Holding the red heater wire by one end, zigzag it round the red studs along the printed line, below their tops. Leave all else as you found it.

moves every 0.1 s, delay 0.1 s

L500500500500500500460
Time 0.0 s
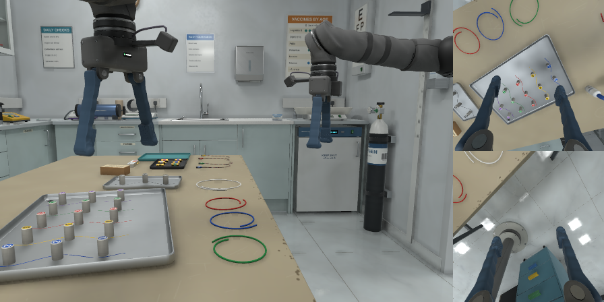C508 R560527461500600500548500587124e643470464 L454520385500600500452500412124e469470304

L505502506500502499460
L514505515499504498460
L526509527498508497500
L537513539497511496460
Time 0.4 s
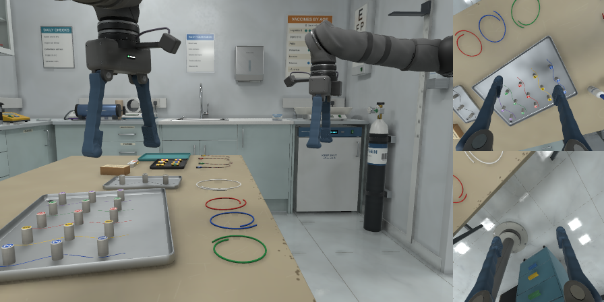C508 R560527461500600500548500587124e643470464 L457521387501600499449500414103e469470306

L544516546496513495460
L548519550496514494460e514512557
L548520550496514494460e518513560
L548521550496515494460e523514561
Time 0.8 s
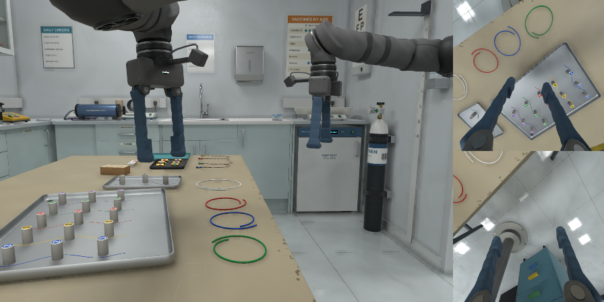C508 R560527461500600500549500587124e643470464 L471526402507600494437500422049e472473321

L548522550495515495473e527513561
L548524550495514495500
L547526549495514496500
L546527548495514496500
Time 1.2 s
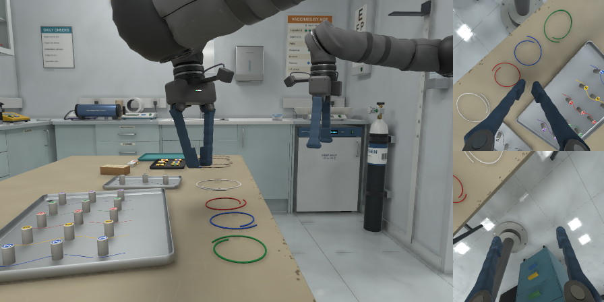C508 R560527461500600500549500587124e643470464 L486533418512598487425500433016e480477341

L541525542496512497500
L534522535497510498500
L523516524498507499500
hold
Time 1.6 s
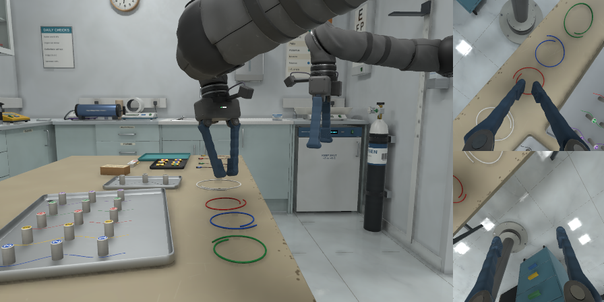C508 R560527461500600500549500587124e643470464 L500541431513597479417500444016e494479360

hold
hold
hold
hold
L502513498
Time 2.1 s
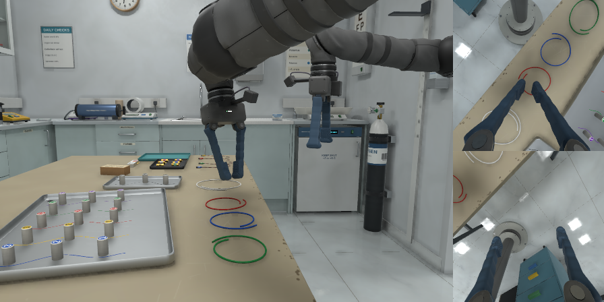C508 R560527461500600500548500587124e643470464 L502543434513597479416499446016e498480364

L503526496
L503534495
L502533496
L501527498
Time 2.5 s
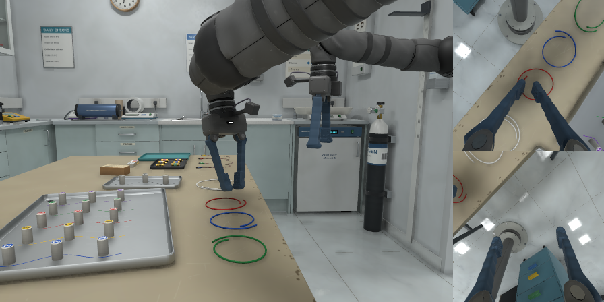C508 R560527461500600500548500587124e643470464 L502550432513597479416500446016e499483363

L500520500
L499512500
L498508499
L496507498500499500500
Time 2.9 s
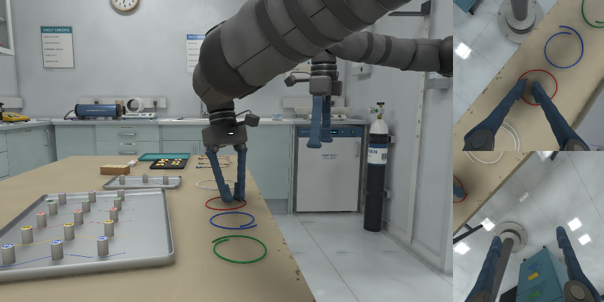C508 R560527461500600500548500587124e643470464 L502555432513597479416500446015e501486363

L494505496
L492504495
L491501494500500501500
L491496494502505503500e492505489
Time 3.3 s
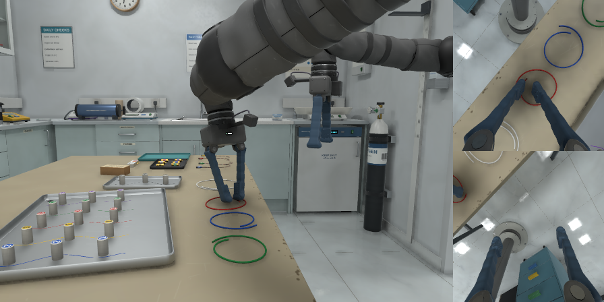C508 R560527461500600500549500587124e643470464 L501555432514597480416501446016e499487362

L494491496506512505500
R500500500 L499489499508517506500
L503489500510521505500
L505492500510522504500
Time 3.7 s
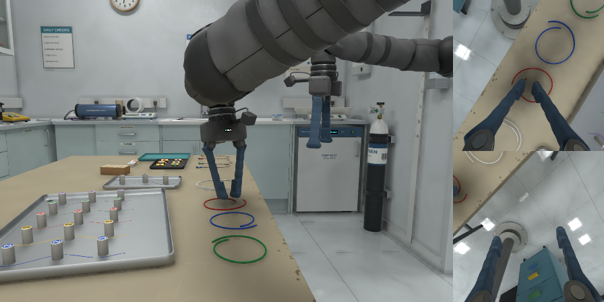C508 R560527461500600500548500587124e643470464 L500553431507599485409500458016e496488358

R500500500 L506494500510522504500
L508496499510522503500
L509497499509521502500
L506498499506516501500
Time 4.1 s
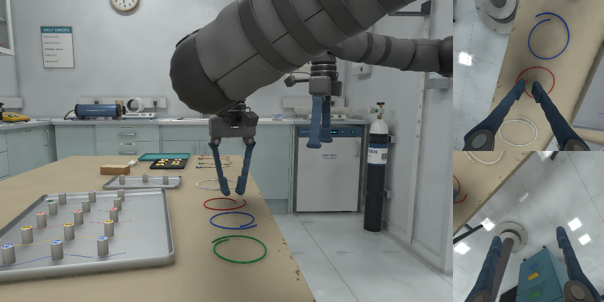C508 R560527461500600500548500587124e643470464 L502551431501600496402500482016e493491351

hold
hold
hold
L500500500
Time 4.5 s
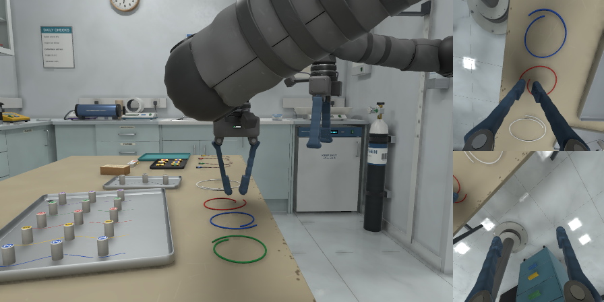C508 R560527461500600500549500587124e643470464 L503550430500600500400500493016e492493348

hold
L500502500500503500500
L500506501500508500500
L499511501500511500500
L499514500500510500500
L500515500
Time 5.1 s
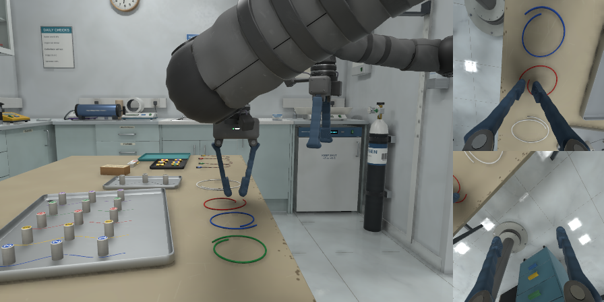C508 R560527461500600500548500587124e643470464 L503552431500600500400500499016e492494348

L500515500
L500512500
hold
L500506500
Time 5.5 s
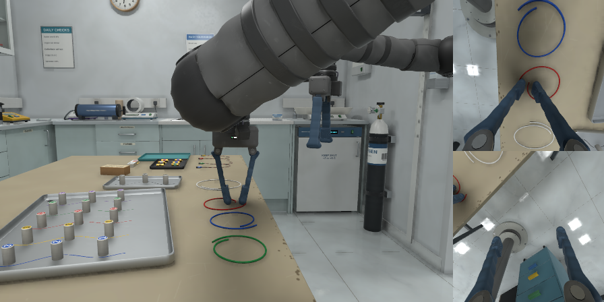C508 R560527461500600500548500587124e643470464 L503556431500600500400500504016e494497348

L500506500500501500492
L500506500500501500492
L500506500500500500492
hold
L500505500500500500495
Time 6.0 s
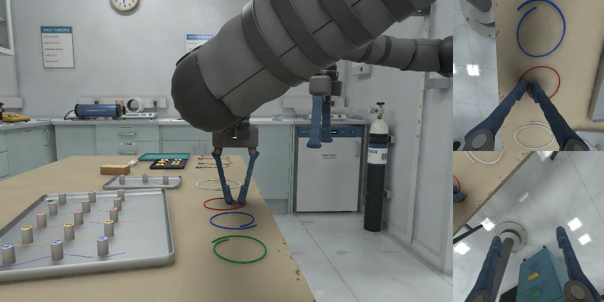C508 R560527461500600500548500587124e643470464 L503556431500600500400500505006e494497348

hold
hold
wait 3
L500497500500503500500
L500488500500506500500
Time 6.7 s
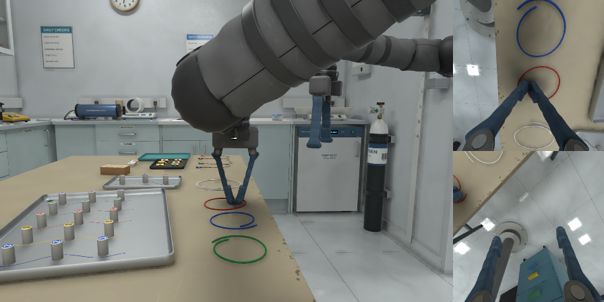C508 R560527461500600500549500587124e643470464 L503557431500600500400500505001e494497348

L500471499500513500500
L499455499500519500500
L497445498499525500500e488474504
L495441496498529500500
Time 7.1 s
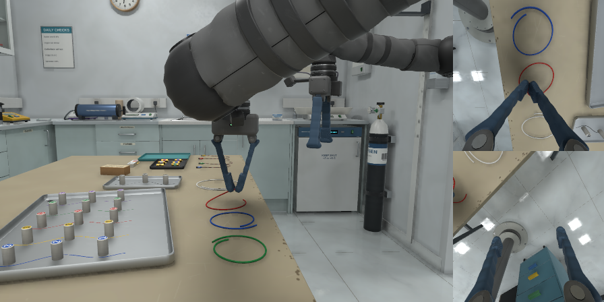C508 R560527461500600500548500587124e643470464 L503547431500600500402500520001e492493348

L493438493498532501500
L490437491498534501500
L488439489497536501500
L486442487497538502500
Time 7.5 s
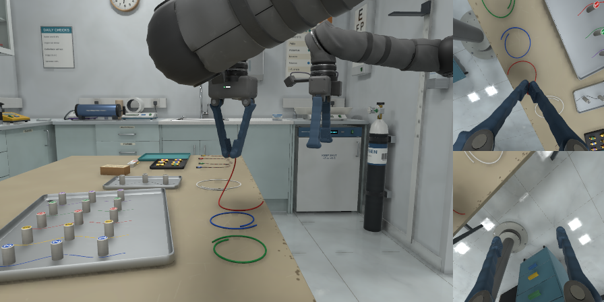C508 R560527461500600500548500587124e643470464 L501527428498600499415499553001e487483349

L485449486497539502500e485460495
L483456484497539502500e484461490
L480464482497539502500e484464485
L477470480498539503500e484471480
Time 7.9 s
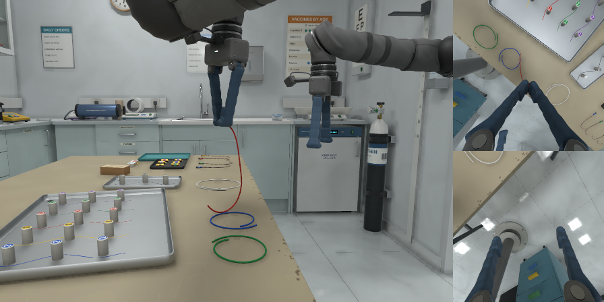C508 R560527461500600500548500587124e643470464 L495511424495600498446499584001e482470347

L474476477499539503500e483477474
L471479474499539503500e484485469
L468483471499539502500e484489465
L467486470499538502500e485496464
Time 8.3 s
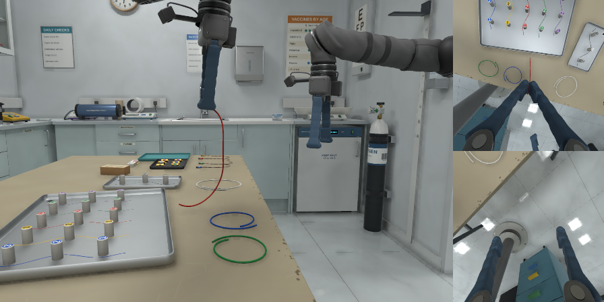C508 R560527461500600500548500587124e643470464 L487503416491600500488499599001e476462340

L470490472499533502500e488499466
L475494477500527502500e490499471
L484497485500517502500
hold
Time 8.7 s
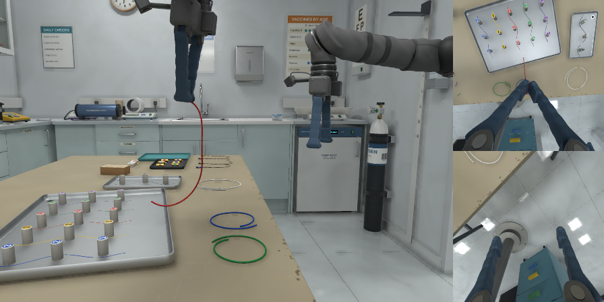C508 R560527461500600500548500587124e643470464 L477499407489599503526500597001e471461327

hold
hold
hold
hold
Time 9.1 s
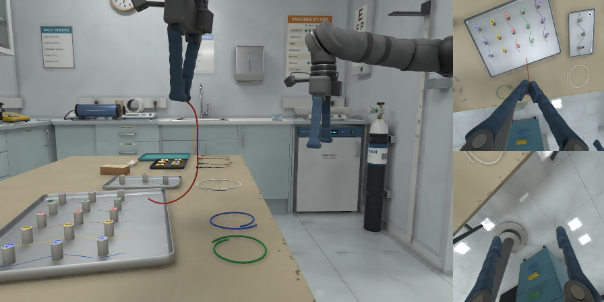C508 R560527461500600500549500587124e643470464 L476499406488599504529500596001e471461326

hold
hold
hold
hold
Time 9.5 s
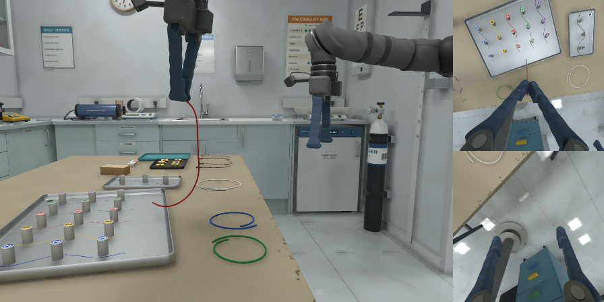C508 R560527461500600500549500587124e643470464 L476499406488599504529500596001e471461326

hold
hold
hold
hold
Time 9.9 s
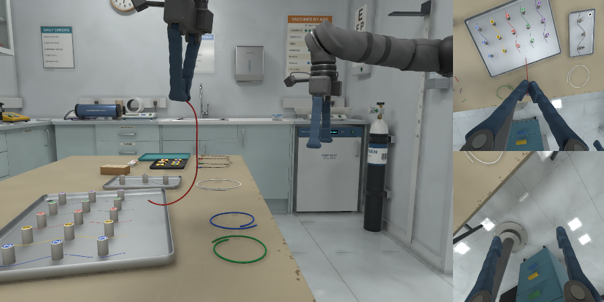C508 R560527461500600500548500587124e643470464 L476499406488599504528500596001e471461326

hold
hold
hold
hold
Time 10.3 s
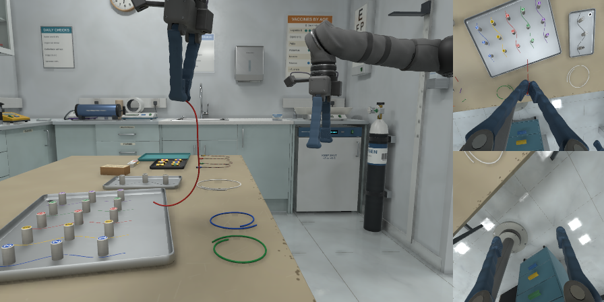C508 R560527461500600500548500587124e643470464 L476499406488599504528500596001e471461326

hold
hold
hold
hold
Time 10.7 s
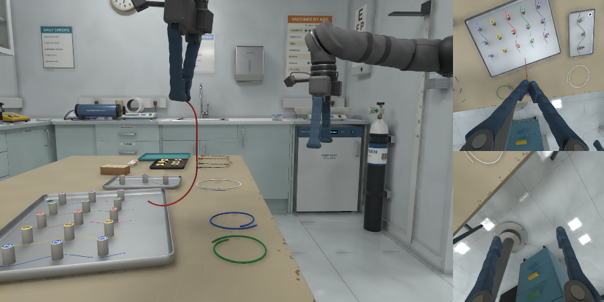C508 R560527461500600500548500587124e643470464 L476499406488599504529500596001e471461326

hold
hold
hold
hold
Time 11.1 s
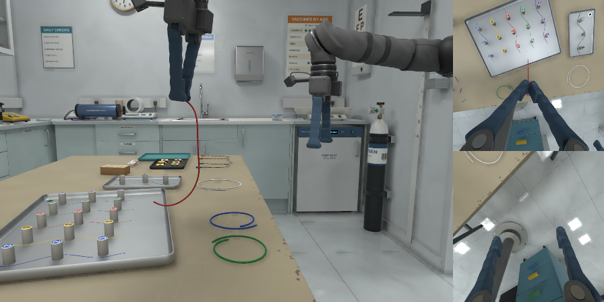C508 R560527461500600500549500587124e643470464 L476499406488599504528500596001e471461326

hold
hold
hold
hold
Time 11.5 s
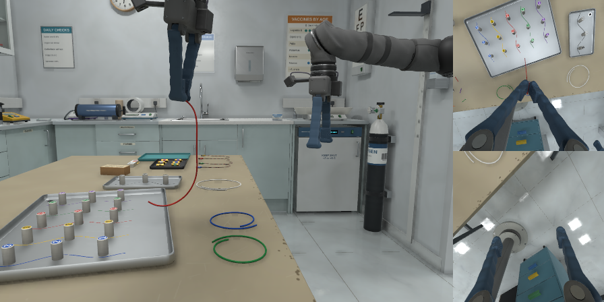C508 R560527461500600500549500587124e643470464 L476499406488599504528500596001e471461326

hold
hold
hold
hold
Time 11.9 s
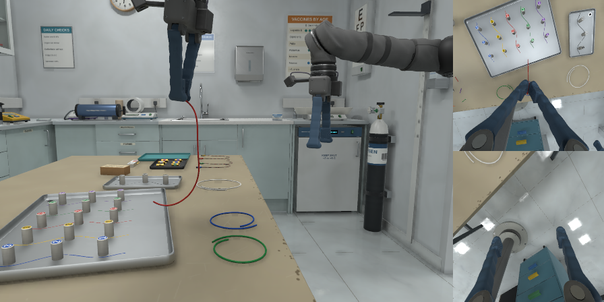C508 R560527461500600500549500587124e643470464 L476499406488599504528500596001e471461326

hold
hold
hold
hold
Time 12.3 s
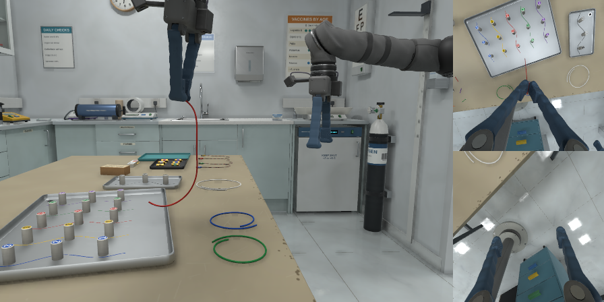C508 R560527461500600500549500587124e643470464 L476499406488599504528500596001e471461326

L499502500
L494509497500500502500
L486519494501500504500
L477533489502500507500
